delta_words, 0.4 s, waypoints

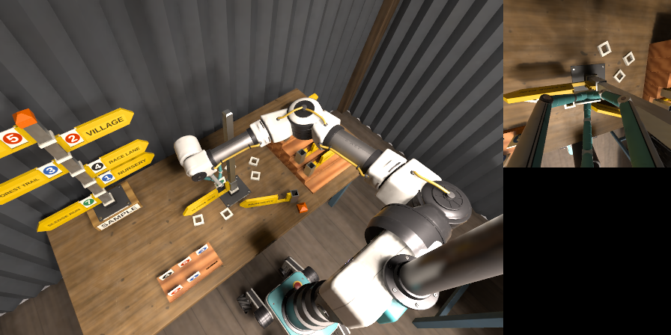R -106 938 528, 24 95 17, 97 -25 5, 0, tips 0 -6 199, 5 1 199, -7 5 200. Base. Camera 1104, 3 84 53, 100 -3 0

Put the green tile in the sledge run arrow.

R left 1 down 11 near 2 tipaway 1 cw 1 open 7t500511496i485492493m518489492 B500500500
